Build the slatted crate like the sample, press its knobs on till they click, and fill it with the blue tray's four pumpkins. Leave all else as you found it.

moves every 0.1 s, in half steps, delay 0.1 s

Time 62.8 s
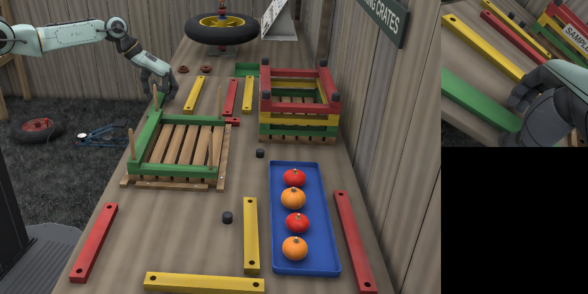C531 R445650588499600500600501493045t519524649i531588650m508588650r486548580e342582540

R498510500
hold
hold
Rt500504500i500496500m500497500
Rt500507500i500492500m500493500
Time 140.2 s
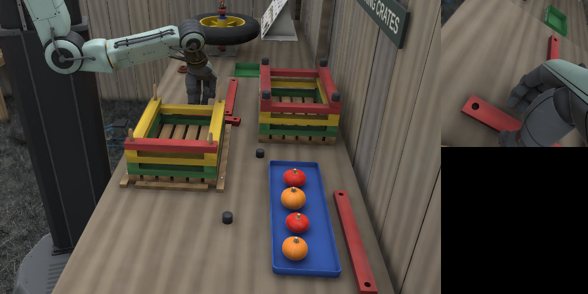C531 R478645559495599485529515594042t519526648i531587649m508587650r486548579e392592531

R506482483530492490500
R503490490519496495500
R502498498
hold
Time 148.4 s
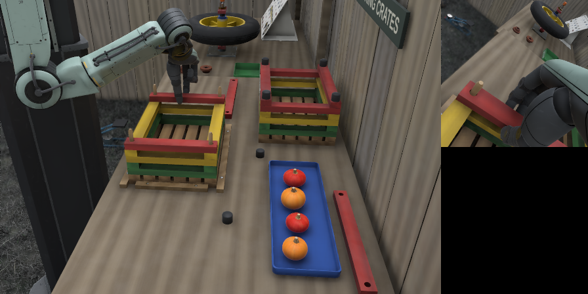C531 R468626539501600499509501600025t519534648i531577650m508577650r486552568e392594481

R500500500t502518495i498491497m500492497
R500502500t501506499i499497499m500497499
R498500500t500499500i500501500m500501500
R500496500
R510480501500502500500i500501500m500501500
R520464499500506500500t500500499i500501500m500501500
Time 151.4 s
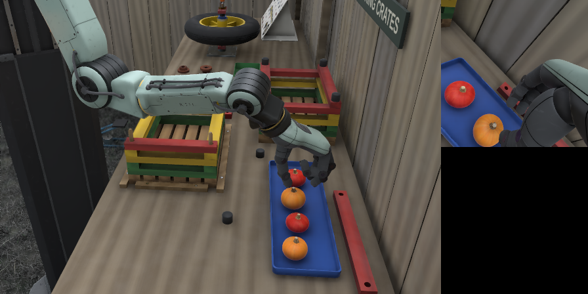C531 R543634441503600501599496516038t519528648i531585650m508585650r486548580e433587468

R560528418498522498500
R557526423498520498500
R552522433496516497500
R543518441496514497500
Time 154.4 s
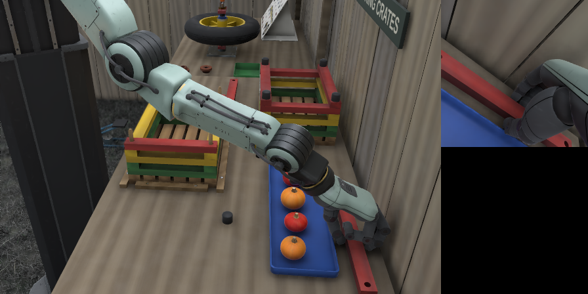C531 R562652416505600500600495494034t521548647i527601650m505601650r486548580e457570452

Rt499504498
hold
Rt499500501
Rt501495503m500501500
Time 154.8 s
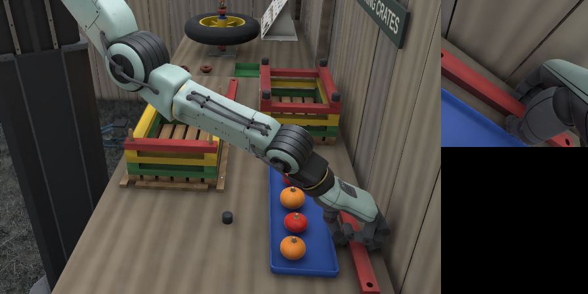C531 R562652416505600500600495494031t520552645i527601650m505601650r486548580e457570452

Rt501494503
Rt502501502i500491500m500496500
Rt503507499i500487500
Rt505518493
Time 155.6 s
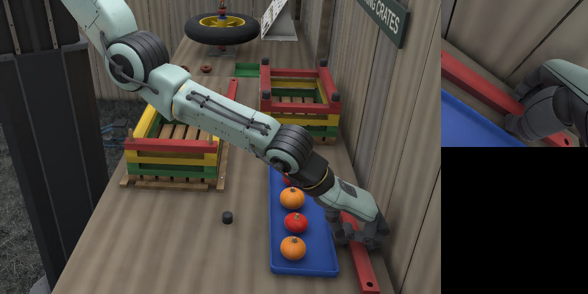C531 R562652415505600500600495494025t522553647i528596651m505598650r486548580e457570452

Rm500496500
Rm500495500
Rm499495499
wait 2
R498484502
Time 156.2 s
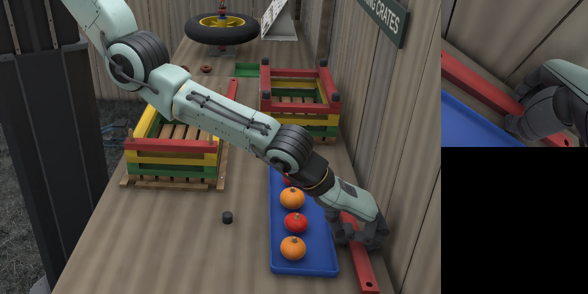C531 R562652415506600500600494494025t522552647i528596651m505597650r486548580e457570452

R493462505
R481448507500498500500
R468444512
R458442512500498500500
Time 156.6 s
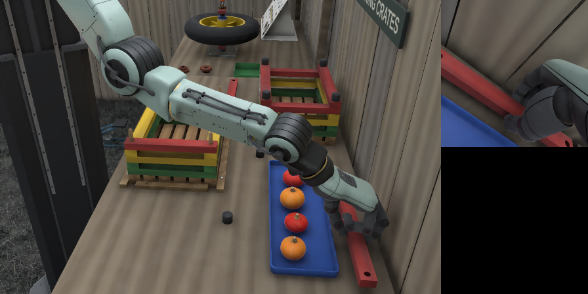C531 R559643417506600499600494494025t523552647i528595651m504596650r486548580e450576455

R452440513500496500500
R445440515
R439436516502498502500
R431432519502496502500
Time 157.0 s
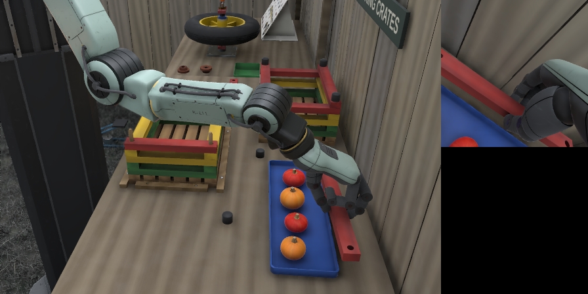C531 R548630420506600499600494496025t523552647i528595651m504596650r486548580e439583460

R427430520
R425430520502496502500
R431436517502496502500
R439446516502496502500
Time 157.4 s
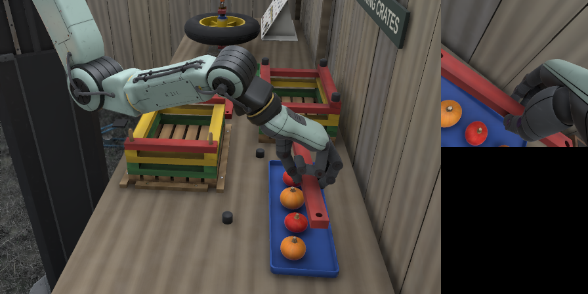C531 R532615425506600499600494499025t523552647i528595651m504596650r486548580e429588464

R454460512
R469474508502498502500
R483486504
hold
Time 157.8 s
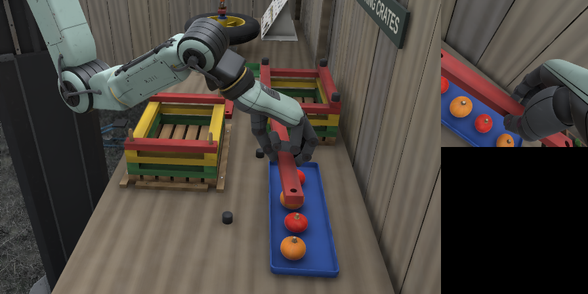C531 R523607427506600500600494500025t523552647i528595651m504596650r486548580e425589465

hold
hold
hold
B500500494
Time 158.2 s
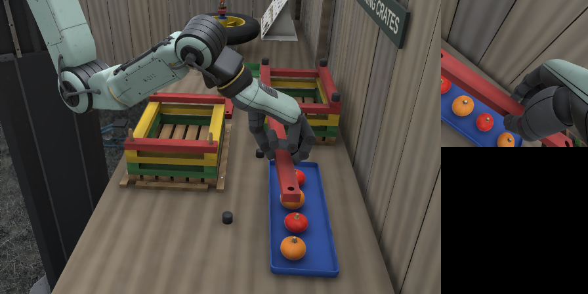C531 R523607427505600500600495500025t523552647i528595651m504596650r486548580e426589465

B500500483
B500500470
R498498498 B500500458
B500500449
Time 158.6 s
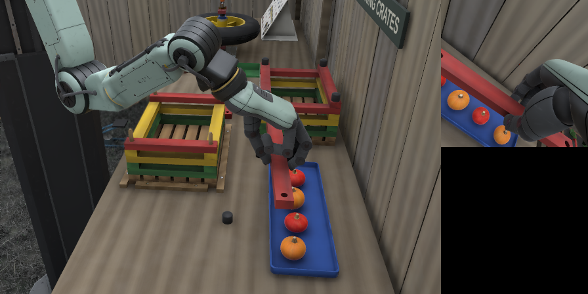C531 R518607419505600500600495494025t523552647i528595651m504596650r486548580e423589462

R498500498 B500500444
R498500498 B500500443
B500500446
B499500451
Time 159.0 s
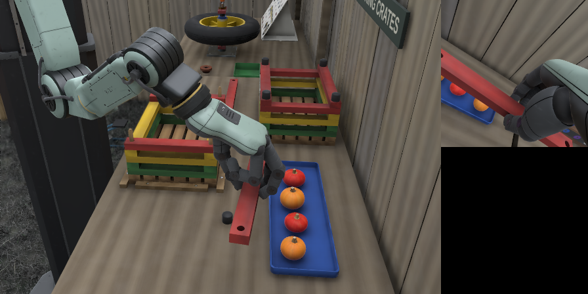C531 R502607397505600499597495477025t523552647i528595651m504596650r486548580e415589457

B499500460
B500500471
R502498502 B500500484
R504500503 B498500496
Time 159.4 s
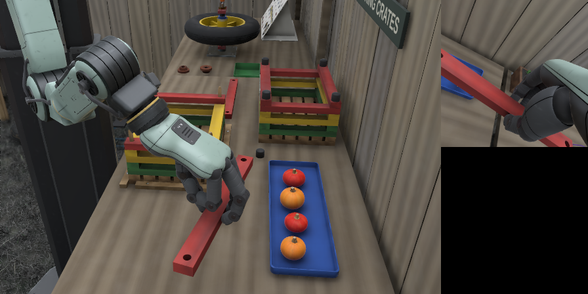C531 R489607386505600499594495467025t523552647i528595651m504596650r486548580e411589455

B491500505
B482500509
B472500511
B464500513
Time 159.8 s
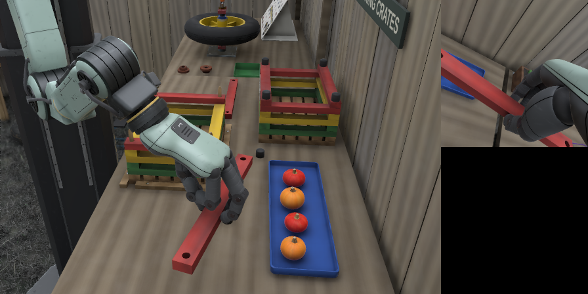C531 R491607391505600499595495468025t523552647i528595651m504596650r486548580e411589459

B457499517
B451499521
B446499522
B443499524
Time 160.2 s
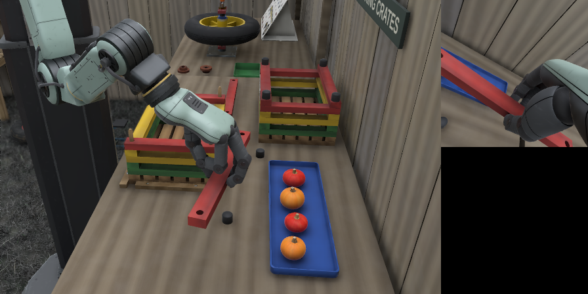C531 R494607419505600499596495474025t523552647i528595651m504596650r486548580e409589485

R499498504 B441499526
B441499527
B442499527
B444499526
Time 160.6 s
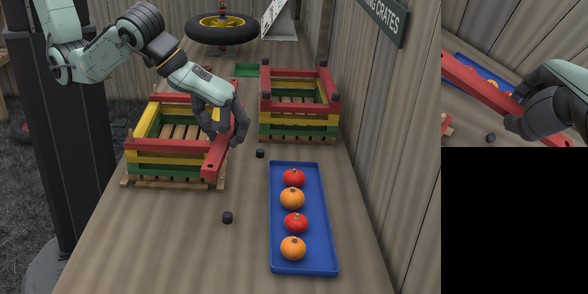C531 R494607454505600499598495482025t523552647i528595651m504596650r486548580e405589512

B448499524
B454499521
B460499518
R499500496 B468499514
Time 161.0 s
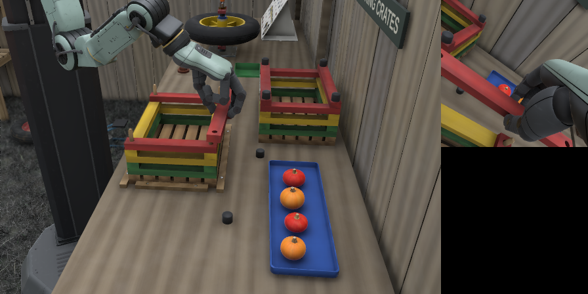C531 R493607483505600499599495489025t523552647i528595651m504596650r486548580e400589534

B477500510
B486500505
hold
hold
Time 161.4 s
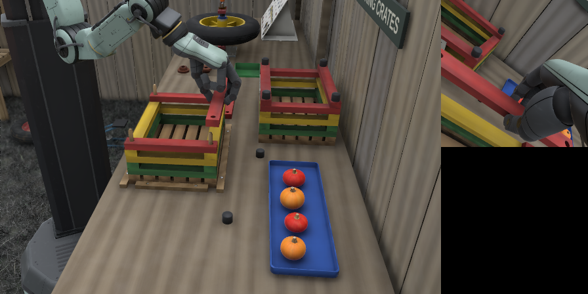C531 R491607494505600499599495491025t523552647i528595651m504596650r486548580e398589541

hold
hold
R500498502
hold
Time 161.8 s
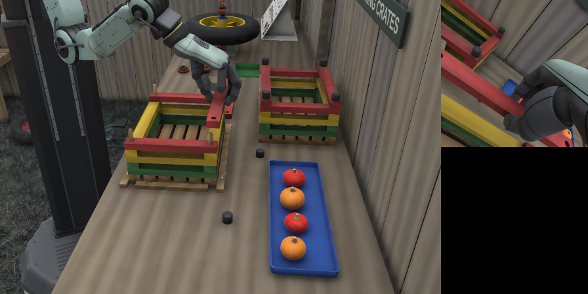C531 R492607494505600500600495491025t523552647i528595651m504596650r486548580e398589540

hold
hold
R500510500
R499516504
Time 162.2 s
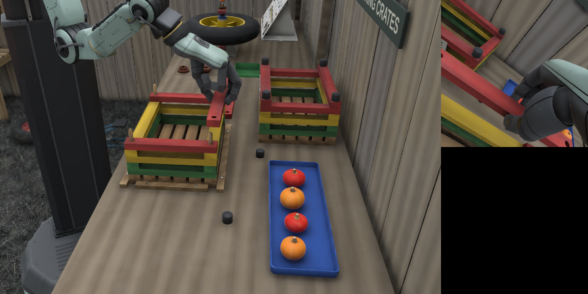C531 R492607494505600500600495492025t523552647i528595651m504596650r486548580e398589541

R499518504
R500514502
R500508502
hold
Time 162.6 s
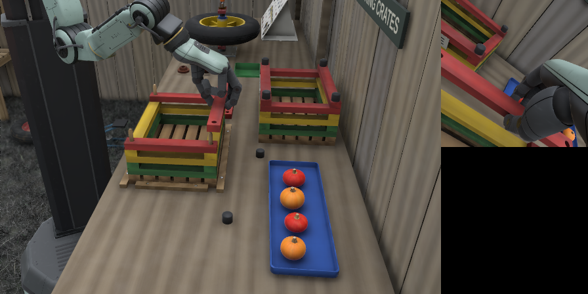C531 R492611494505600500600495492025t523552647i528595651m504596650r486548580e397589542

hold
hold
R490506511500498498500
R483512520502496498500
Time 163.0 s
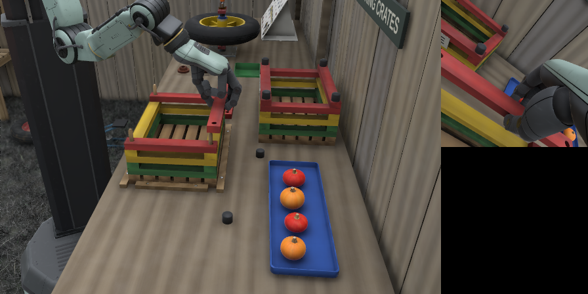C531 R491612495505600500600495492025t523552647i528595651m504596650r486548580e396590543

R485510518
R490506511
R497506506500498500500
R500508502
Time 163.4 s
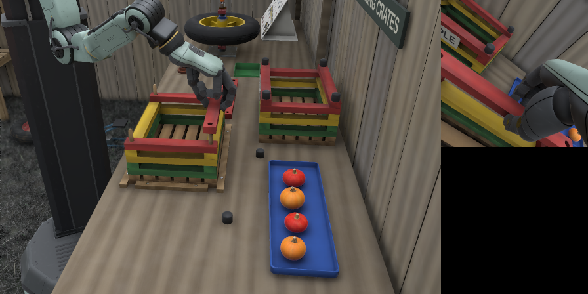C531 R489613498506600501600494493025t523552647i528595651m504596650r486548580e394591545

R500512500
R500518500
R498522500
R498524500
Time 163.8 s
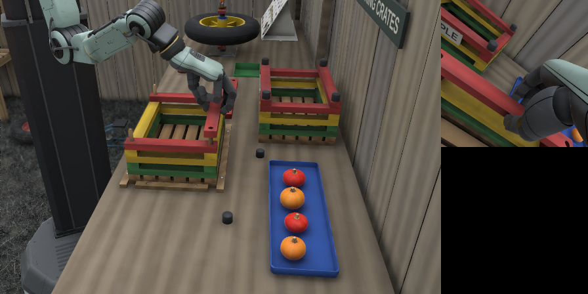C531 R489617498506600501600494494025t523552647i528595651m504596650r486548580e392591546

R500524500
R500522500
R500512500
hold
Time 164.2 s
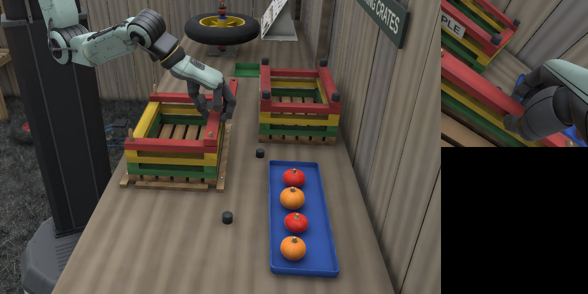C531 R489622498506600501600494494025t523552647i528595651m504596650r486548580e391591546

hold
Rt498490502i500505500m500505500
Rt496482504i500509500m500509500
Rt495476505i500513500m500512500
Rt498490502i500507500m500504500
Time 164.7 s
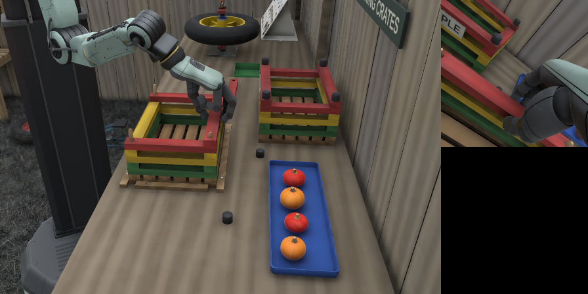C531 R489622498506600501600494494043t520540650i528601651m504602650r486548580e391591547

Rt500505499i500499500m500498500
Rt501512498i500495500m501495500
Rt501510498i500496499
hold
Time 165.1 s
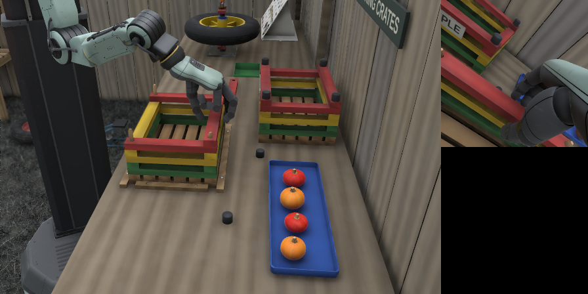C531 R489622498506600501600494494043t520541650i528603651m505602650r486548580e391591547

hold
hold
R511494522
R520488547
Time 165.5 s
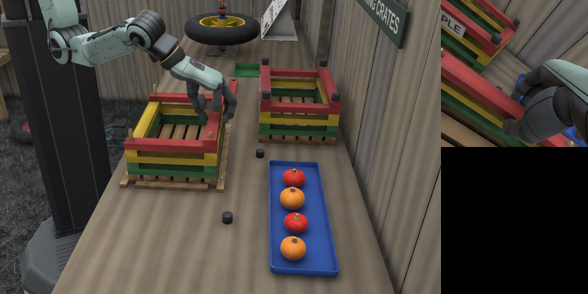C531 R489622499506600501600494494038t520545649i528602650m505602650r486548580e391591547

R525484568500502500500
R525484584t500502499
R521488598500502502500t501508497
R517492607t502511497
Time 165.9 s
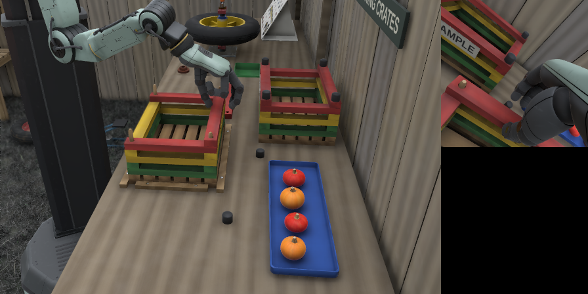C531 R494618515505600500600495493043t518540650i528602650m505602650r486548580e391592551

R515500611t503513496
R515506611502502500500t503514495
R515516609502502502500t505515495
R517526609t507515495
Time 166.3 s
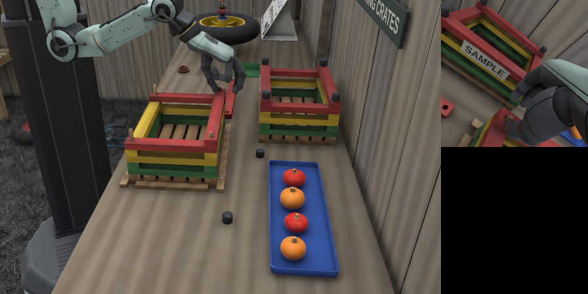C531 R496618538504600500600496491038t515545648i528602650m505602650r486548580e387593557

R523542610502500502500t512516495
R524548604t504503500
R516544599t499491504
R511544596502500500500t497487505
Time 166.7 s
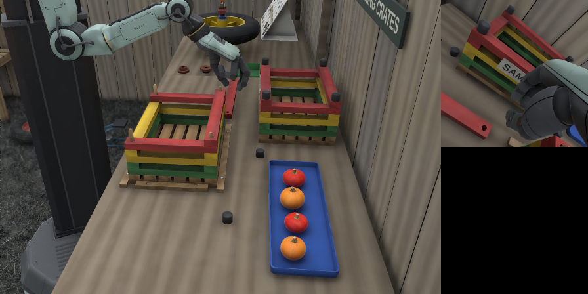C531 R501626561502600500600498491025t523558644i528602650m505602650r486548580e386593561

R511546592t497489503
R516548587500500500500
R517546579500500502500t499497501
R513540568
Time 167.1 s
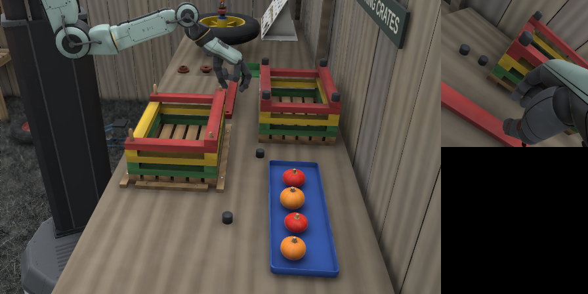C531 R504638583500600499600500490038t520545648i528602650m505602650r486548580e390593565

R507528548
R502516529
R500508512
R501502504
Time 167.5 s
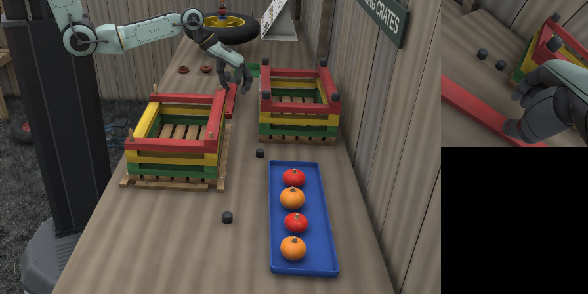C531 R505642591500600499600500490038t520545649i528602650m505602650r486548580e392592566

hold
hold
R500508500t499484500i503486500m503486500
R500520500500502500500t499480500
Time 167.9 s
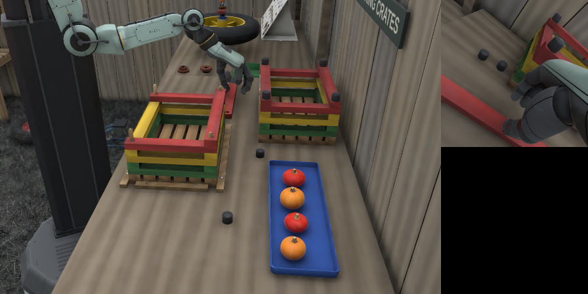C531 R506643591500600500600500490038t520542649i529599650m506599650r486548580e392592567

R500532500
R502538500
R502532500502500500500
R502518500
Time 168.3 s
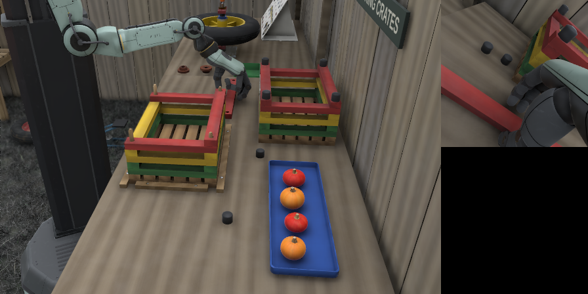C531 R506650591500600500599500490044t519525649i531588650m508588650r486548580e392592567

R500508500
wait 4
Rt501499500
R498502500
hold
hold
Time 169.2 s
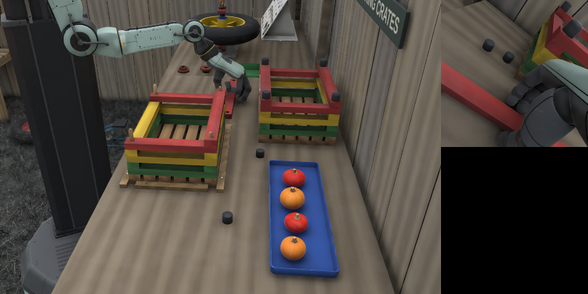C531 R506651591500600501599500490044t519525649i531588650m508588650r486548580e392592567

hold
Rt500503500i500497500m500496500
Rt500507500i500494500m500493500
Rt500510500i500491500m500490500
Rt500511500i500490500m500495500
R502502500t500505500i500496500m500495500
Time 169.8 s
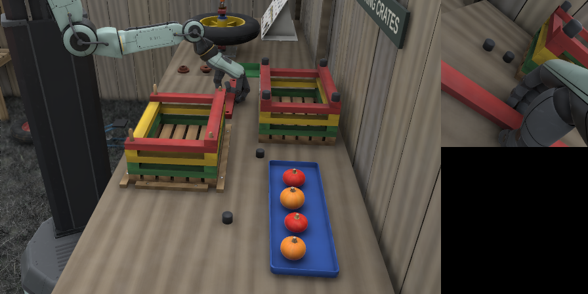C531 R506651591500600501599500490030t519531649i531581650m508580650r486548580e392592567

Rt500501500i500501500m500499500
Rt501514496i499495498m500493497r500500498
Rt503528491i498488497m499488495r500500496
Rt504535487i498484495m499484493
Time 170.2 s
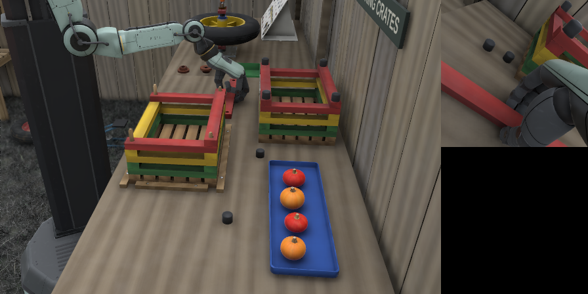C531 R506651591500600501599500490026t519533649i531578649m508578650r486548579e393592567

Rr500500496
R496492497i498483495m499483493r500500497
R489472492t503531488i498484495r500500497
R480452485t503530489m499484494r500501497
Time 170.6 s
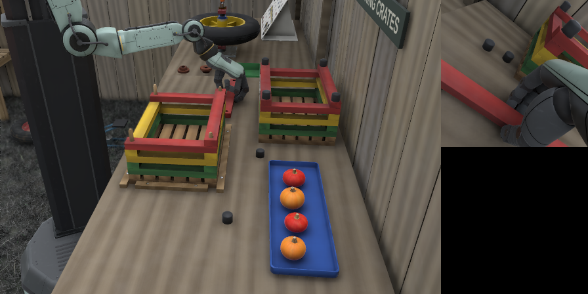C531 R505649590500600501599500489024t520535648i530578650m508578650r486548574e391592566

R471436480t503529490i498485495m499485494r500501497
R465426473t503528491r500501497
R462422466t502526491i499486496m500486495r500501497
R459420460i499487496m500487495
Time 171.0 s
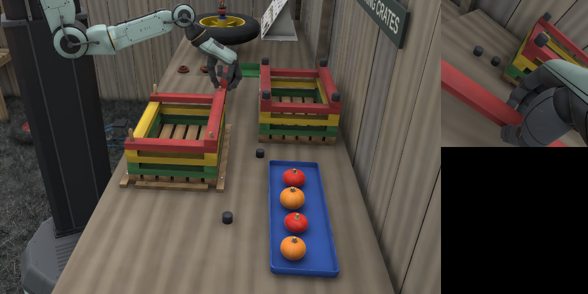C531 R498634585501600501599499489024t520535649i530578650m508578650r486550570e384593564

R456422453t502525492r500501498
R453428445t502524492r500502499
R451438434i498488496r500502499
R448450424
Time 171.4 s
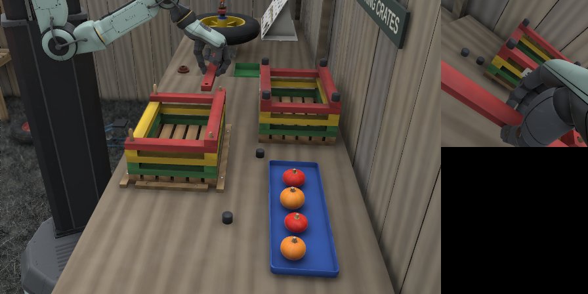C531 R487618573501600501599499490024t520535648i531578650m508578650r486552568e377594562

R449460416
R450470410
R451478404498498502500t502526491i499487496
R451484404
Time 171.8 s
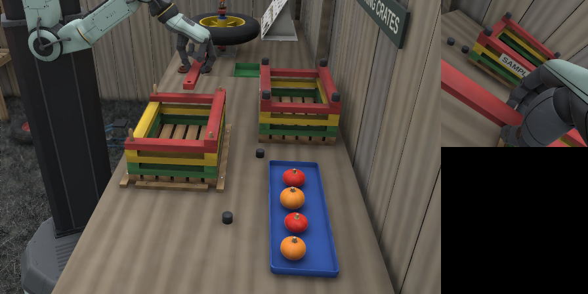C531 R476611554501600501600500490024t520535648i531578650m508578650r486552568e370594562

R455490407
R456494409
R458496409
R458500409
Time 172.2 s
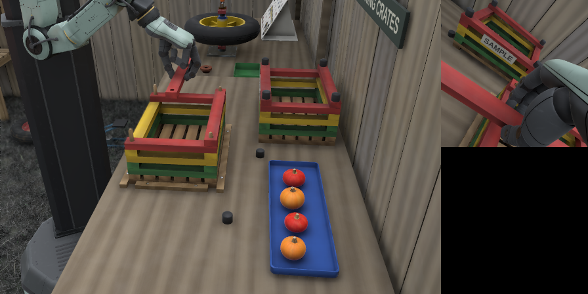C531 R466609534500600501600500491024t519535648i531578649m508578650r486552568e367594564

R459500407
R457502405
R459504407500498502500
R462504414
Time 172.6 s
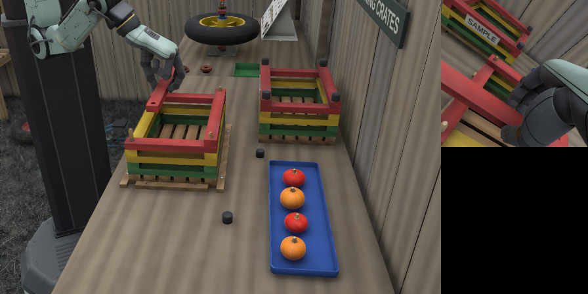C531 R456610514500600501600500491024t519535648i531578649m508578650r486552568e371594563

R466504423
R473504434
R480504453
R488502470498500500500
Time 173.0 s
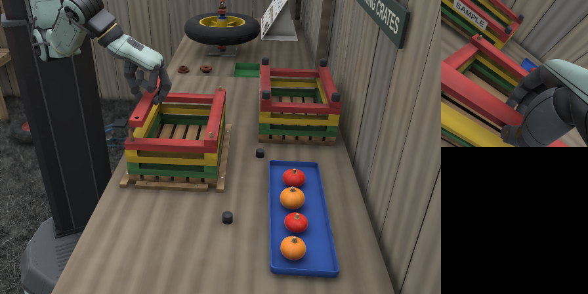C531 R450611499500600501600500492024t519535648i531578649m508578650r486552568e375594558

R494500487
hold
R500498500
hold
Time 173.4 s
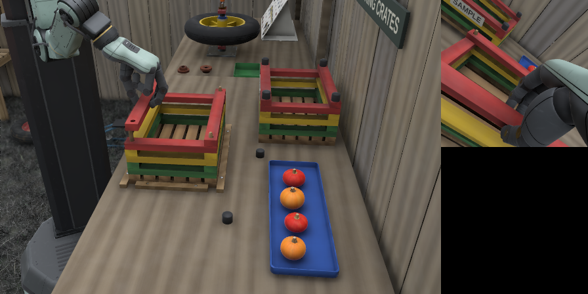C531 R449611498500600500600500492024t519535648i531578649m508578650r486552568e376594558

R498500502
R492506511
R485512522
R485510522500502498500
R490506515
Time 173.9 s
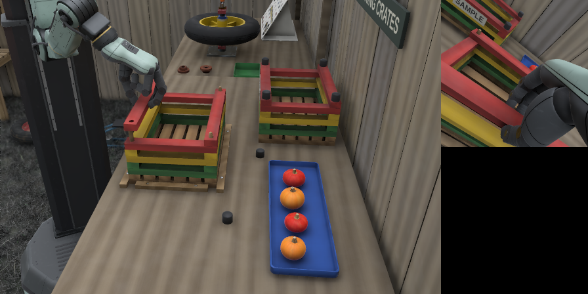C531 R447613501500600500600500492024t519535648i531578649m508578650r486552568e373594562

R495506507
R500508500
R502514498
R500518500
